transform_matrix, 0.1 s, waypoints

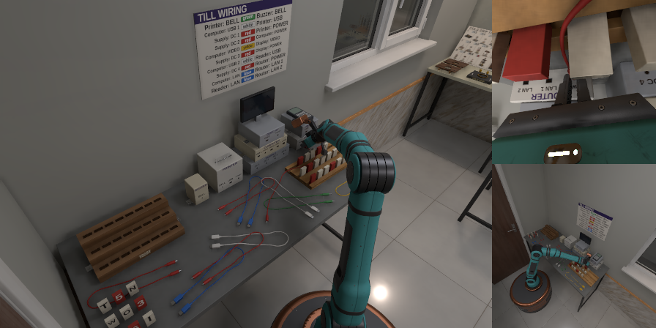R 839 -264 839, 64 10 -76, -29 95 -12, 11. Camera -261 519 1807, 71 -29 -64, -38 -93 0
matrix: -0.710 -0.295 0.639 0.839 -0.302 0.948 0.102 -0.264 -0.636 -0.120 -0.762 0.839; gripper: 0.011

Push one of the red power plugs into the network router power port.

matrix: -0.704 -0.294 0.647 0.843 -0.304 0.947 0.099 -0.264 -0.642 -0.127 -0.756 0.839; gripper: 0.000
